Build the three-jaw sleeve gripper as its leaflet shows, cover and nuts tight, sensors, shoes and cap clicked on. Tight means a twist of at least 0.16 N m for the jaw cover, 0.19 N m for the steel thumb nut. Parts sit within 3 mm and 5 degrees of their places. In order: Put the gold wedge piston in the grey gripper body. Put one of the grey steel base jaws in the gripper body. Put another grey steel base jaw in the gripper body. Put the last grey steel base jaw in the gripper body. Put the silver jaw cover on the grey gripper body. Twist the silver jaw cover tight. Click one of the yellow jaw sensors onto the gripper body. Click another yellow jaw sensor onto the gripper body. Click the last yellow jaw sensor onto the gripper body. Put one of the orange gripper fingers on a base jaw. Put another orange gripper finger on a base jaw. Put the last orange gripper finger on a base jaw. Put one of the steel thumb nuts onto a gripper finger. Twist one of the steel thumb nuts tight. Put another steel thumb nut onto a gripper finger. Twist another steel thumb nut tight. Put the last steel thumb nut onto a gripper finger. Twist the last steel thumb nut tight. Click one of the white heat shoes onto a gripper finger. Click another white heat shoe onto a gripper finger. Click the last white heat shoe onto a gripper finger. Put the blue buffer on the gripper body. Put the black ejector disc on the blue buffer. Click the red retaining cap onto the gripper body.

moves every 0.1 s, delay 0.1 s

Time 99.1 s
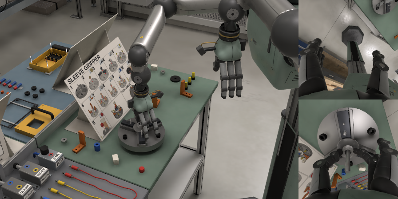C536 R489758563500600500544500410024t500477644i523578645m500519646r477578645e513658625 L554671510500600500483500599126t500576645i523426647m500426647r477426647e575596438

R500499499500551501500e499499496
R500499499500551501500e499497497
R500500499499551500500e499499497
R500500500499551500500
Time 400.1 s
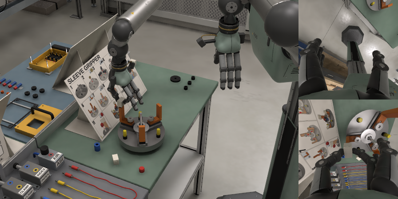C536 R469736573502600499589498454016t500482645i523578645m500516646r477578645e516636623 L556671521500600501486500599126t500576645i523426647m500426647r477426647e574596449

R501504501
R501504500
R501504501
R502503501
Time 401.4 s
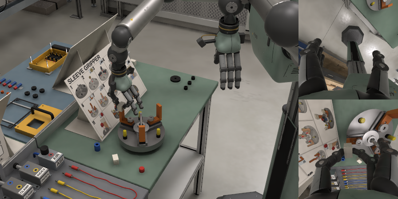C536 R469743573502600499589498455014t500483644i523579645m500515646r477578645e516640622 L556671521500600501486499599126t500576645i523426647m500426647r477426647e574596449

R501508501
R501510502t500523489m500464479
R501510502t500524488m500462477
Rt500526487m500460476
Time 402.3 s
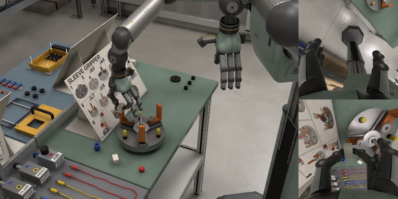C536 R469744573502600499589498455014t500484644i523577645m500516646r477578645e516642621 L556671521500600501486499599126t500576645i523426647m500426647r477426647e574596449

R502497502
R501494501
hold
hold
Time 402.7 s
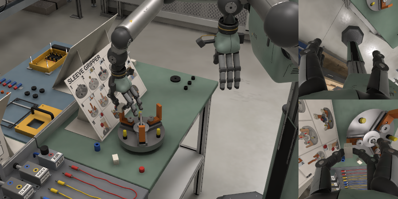C536 R469744573503600500589497455014t500484644i523577645m500516646r477578645e516641621 L555671521500600501486499599126t500576645i523426647m500426647r477426647e574596449

R501495501
hold
Rt500521490m500467482
R500498501t500507498m500488496
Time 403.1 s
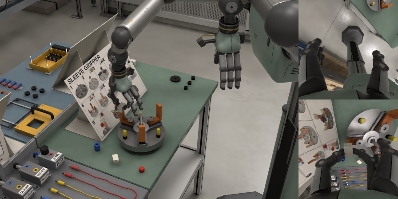C536 R469743573502600500589498455014t500484644i523577645m500516646r477578645e516641622 L556671521500600501486499599126t500576645i523426647m500426647r477426647e574595449

R500500501t500499500m500499500
R501499501m500501500
Rt500500499
Rt500500499
Rt500497499i500503499m500503499r500503499
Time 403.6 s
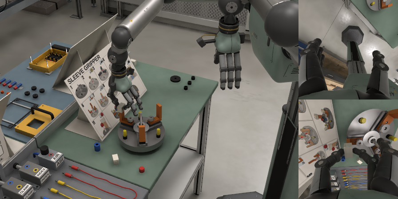C536 R469743573502600499589498455019t500481644i523577645m500518647r477578645e516641622 L556671521500600501486499599126t500576645i523426647m500426647r477426647e574595449

Rt500493500i500510495m500506499r500510495
Rt500493501i500514493m500506500r500517491
R502497502t500495501i500514492r500516490
R503491505500499500500t500498501i500512492m500501501r500513491
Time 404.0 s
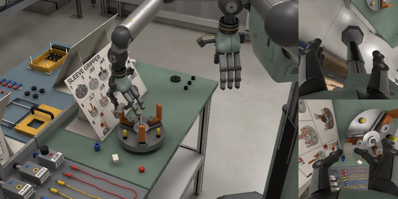C536 R469743573502600500589498455030t500476644i523588640m500523646r477591638e516641622 L556671521500600501486499599126t500576645i523426647m500426647r477426647e574596449

R505484509500497500500t500498500i500511492m500501500r500505496e501488507
R509482516500493499500i500508493r500504496e502484513
R513484525501490499500t500499500i500505496r500504496e504484523
R516487535502487499500r500504496e506485530
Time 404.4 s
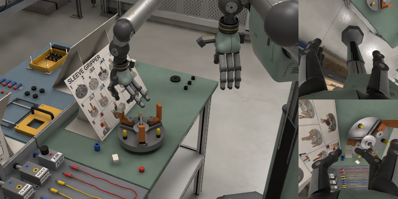C536 R472737578503600500592497462033t500474644i523600631m500525646r477598633e516636626 L556671521500600501486499599126t500576645i523426647m500426647r477426647e574595449

R518489542502484499500i500502499
R520493549502482499500
R521496555502481499500
R521500559502480500500i500501499
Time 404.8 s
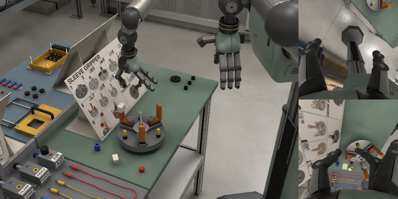C536 R479733597502600503599498486033t500474645i523602630m500525646r477598634e520629643 L556671521500600501486499599126t500576645i523426647m500426647r477426647e574596449

R520503559502480500500
R519505559502480500500
R518506559502480500500e524506542
R517508559502480500500e527513543
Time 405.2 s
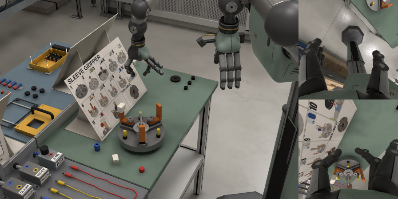C536 R487735623500600506599499517033t500474645i523601630m500525646r477598634e530627664 L556671522500600501486499599126t500576645i523426647m500426647r477426647e574596449

R515510559502480500500e530517542
R514511559502481501500e532519539
R511511556502482501500e532518534
R508512553502483501500e530519528
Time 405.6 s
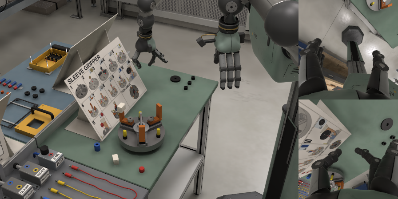C536 R493740649497600507590500544033t500474645i523601630m500525646r477598634e544634683 L556671522500600501486500599126t500576645i523426647m500426647r477426647e574596449

R506511548502485502500e527517522
R503510544502487502500e524516518
R501510543502487502500e522514515
R498512543502487502500
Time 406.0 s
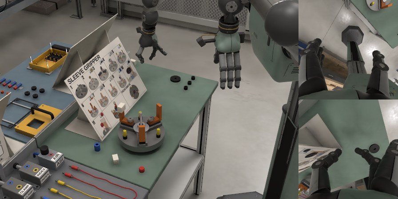C536 R494745670492599508578501563033t500474645i523601630m500525646r477598634e557641694 L556671522500600500486500599126t500576645i523426647m500426647r477426647e574596449

R495513544501488502500
R490515548501488501500e504510503
R485517551501487501500
R479519552501488501500
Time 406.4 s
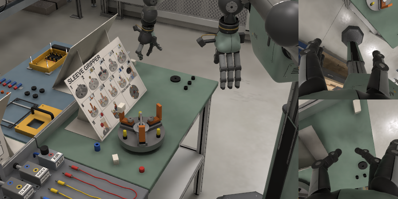C536 R490752691489599508564501577033t500474645i523601630m500525646r477598633e562646698 L556671522500600500486500599126t500576645i523426647m500426647r477426647e574596449

R474519549501490501500
R473519541501491501500
R475519533501493501500
R483516520501496501500
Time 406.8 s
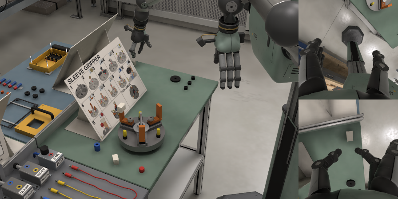C536 R480760710487599506553501585033t500474645i523601630m500525646r477598633e553651691 L556671522500600500486500599126t500576645i523426647m500426647r477426647e574596449

R490512510
R497506503
hold
hold
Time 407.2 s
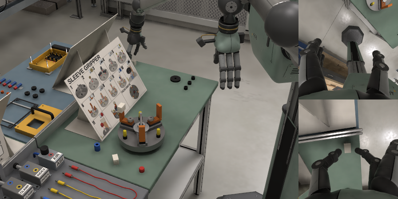C536 R475766716487599506550501586033t500474645i523601630m500525646r477598633e545657685 L556671522500600500486500599126t500576645i523426647m500426647r477426647e575596449

hold
hold
hold
R501499498
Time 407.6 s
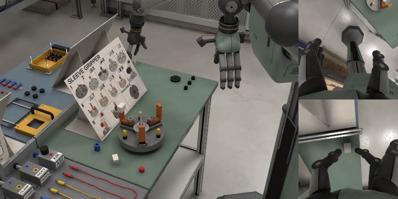C536 R475766716487599506551501586033t500474645i523601630m500525646r477598633e545657685 L556671522500600500486500599126t500576645i523426647m500426647r477426647e574596449

R501498497
hold
hold
hold
hold
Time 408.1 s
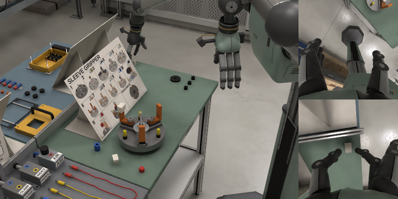C536 R475766715487599506551501586033t500474645i523601630m500525646r477598633e545656685 L556671522500600500486500599126t500576645i523426647m500426647r477426647e574596449

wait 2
R501505499
R501511499500499501500
R501513499
R501512499
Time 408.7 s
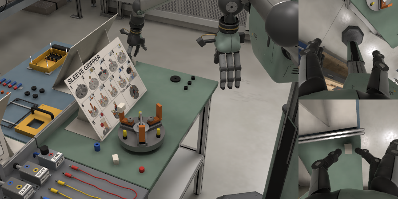C536 R474769715486599506550502586033t500474645i523601630m500525646r477598633e545658684 L556671522500600500486500599126t500576645i523426647m500426647r477426647e574596449

R501509498
R501505499t500501500i500501499m500499500
R501502499500501501500t500504500m500495500
R501501499t500508500m500492500
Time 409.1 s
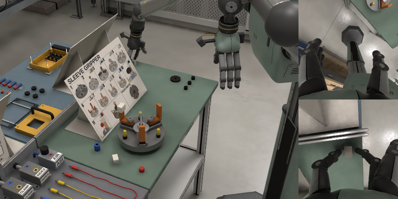C536 R474774716486599506550502587033t500474645i523601630m500525646r477598633e543662682 L556671522500600500486500599126t500576645i523426647m500426647r477426647e574596449

Rt500510500m500490500
R502498499501499500500t500503500m500495499
R502498499m500499500
R501498499500500500500t500503499m500494498
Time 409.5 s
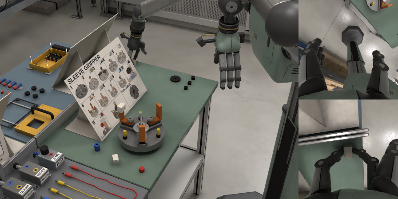C536 R474774716485599507550502586019t500481645i523601631m500517647r477598633e544662682 L556671522500600500486500599126t500576645i523426647m500426647r477426647e574596449

Rt500508497i500499501m500487495r500502498
Rt500513495i500495504m500481492r500498501
Ri500493506r500496503
Ri500493506m500483493r500496503
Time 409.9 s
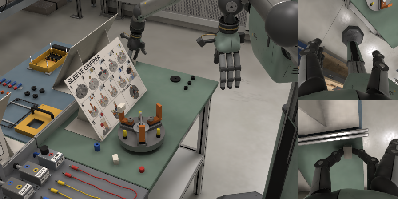C536 R474774716485599506550502586016t500481644i523599632m500515646r477596635e543662682 L556671522500600500486500599126t500576645i523426647m500426647r477426647e574596449

R502498499i500494505r500497502
R503498499i500495504
hold
hold
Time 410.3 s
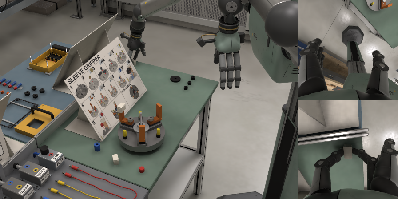C536 R475774716486599506550502586016t500482644i523591638m500515646r477588641e544662683 L556671522500600500486500599126t500576645i523426647m500426647r477426647e574596449

hold
R501494499
R502490498i500500499r500502498
R505484495
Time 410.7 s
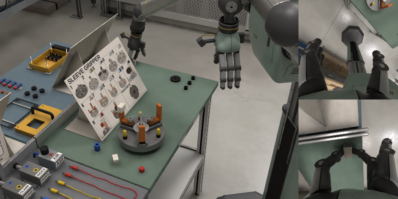C536 R474774716485599506550502587016t500482644i523588641m500515646r477586642e544661683 L556671522500600500486500599126t500576645i523426647m500426647r477426647e574596449

R510479489
R518478476500501500500
R525479463
R528480453500502499500
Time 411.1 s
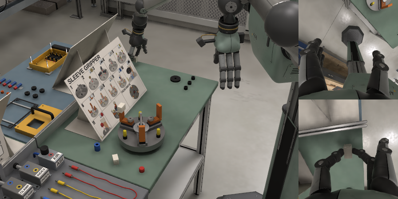C536 R478766710485599507551502586016t500482644i523584643m500515646r477584643e551654690 L556671522500600500486500599126t500576645i523426647m500426647r477426647e574596449

R527482447499502499500
R524483445499503499500e514491508
R521484447500504499500e505492503
R516485452500504499500
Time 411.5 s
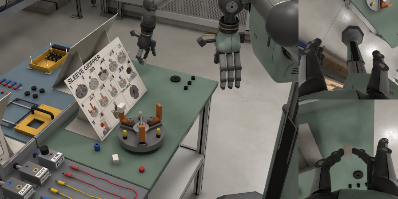C536 R489758689486599507553501585016t500482644i523584643m500515646r477584643e562649697 L556671522500600500486500599126t500576645i523426647m500426647r477426647e574596449

R513486454499503499500
R511485455499504499500
R511485455500504499500
R510484451500505500500
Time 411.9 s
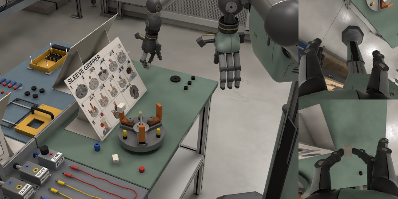C536 R495751669487599508558501581016t500482644i523584643m500515646r477584643e561647697 L556671522500600500486500599126t500576645i523426647m500426647r477426647e574596449

R509485448500505499500e475492484 Le499501500
R509484443500506499500e467490477
R508483441500507499500e465492473
R508484439500507499500e462492466
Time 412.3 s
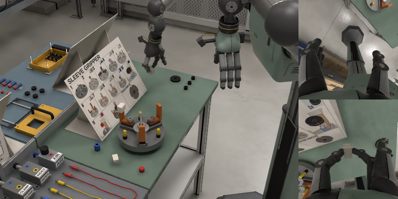C536 R499745647488599509564500576016t500482644i523584643m500515646r477584643e550644690 L556671522500600500486500599126t500576645i523426647m500426647r477426647e574595449

R508484438500507499500e460484459
R507483438500507500500e461474452
R506484438500507500500e464475448
R507487438500507499500e468477443
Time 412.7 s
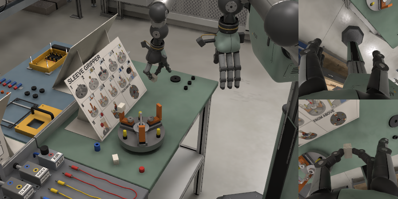C536 R502738620490599511572500569016t500482644i523584643m500515646r477584643e534636673 L556671522500600500486500599126t500576645i523426647m500426647r477426647e574596449

R508487439499507500500e474480442
R508489443499507500500e480483443
R508491447500506500500e485484446
R508494454500504500500e489492453
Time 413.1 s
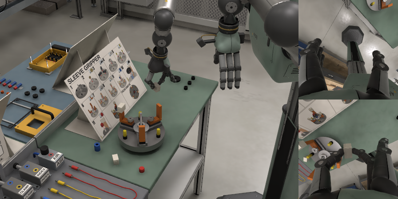C536 R505733594492599512579499561016t500482644i523584643m500515646r477584643e522627648 L556671521500600500486500599126t500576645i523426647m500426647r477426647e574596449

R507497461499503500500e492501463
R505503471499503500500e494505472
R503508482
R502509492
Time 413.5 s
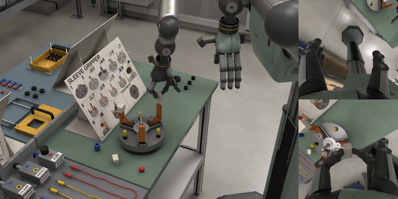C536 R508732577493599513582499557016t500482644i523584643m500515646r477584643e519626631 L556671521500600501486499599126t500576645i523426647m500426647r477426647e574596449

R502507499
R501504501
R501501501
hold
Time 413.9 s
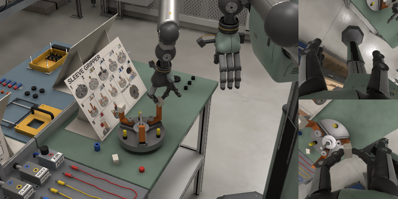C536 R508736574493599512583499556016t500482644i523584643m500515646r477584643e518628628 L556671521500600501486500599126t500576645i523426647m500426647r477426647e574596449

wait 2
R501499501
R501500502
R500500502
hold
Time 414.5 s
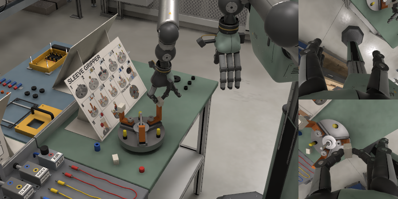C536 R508736575493599512583499556016t500482644i523584643m500515646r477584643e518628629 L556671521500600501486499599126t500576645i523426647m500426647r477426647e574596449

R501499501
hold
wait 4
R501502501501502499500
R501504501502503498500
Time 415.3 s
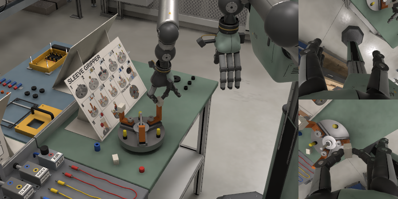C536 R508736575493599512583499556016t500482644i523584643m500515646r477584643e518628629 L556671521500600501486499599126t500576645i523426647m500426647r477426647e574596449

R501504500
R501504500
R501504501
R501504501
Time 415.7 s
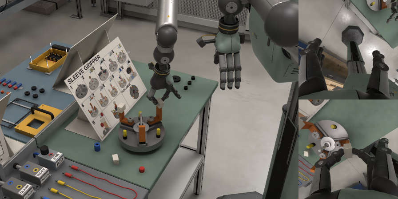C536 R508738575495599514584496554016t500482644i523584643m500515646r477584643e517630627 L556671521500600501486499599126t500576645i523426647m500426647r477426647e574596449

R501503501
hold
hold
hold
R502503501t500520491i500506496m500472486r500507496
